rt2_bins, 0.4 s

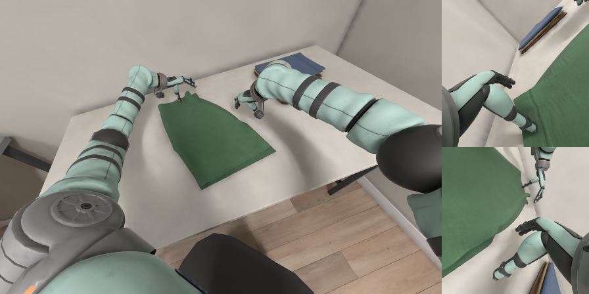R 612 190 54, 25 -6 -97, 23 97 0, 81, tips 13 -11 103, 18 89 104, 3 90 105. L 650 514 37, 28 -13 -95, -87 37 -31, 81, tips 12 11 103, 18 -89 104, 3 -90 105. Base. Head 28 42. Camera 197 42 448, 46 35 -82, 45 -88 -12

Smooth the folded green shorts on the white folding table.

0 128 128 128 128 128 128 0 128 128 128 128 128 128 128 128 128 138 122 126 128 128 128 0 128 128 128 128 128 128 128 128 128 128 128 128 128 128
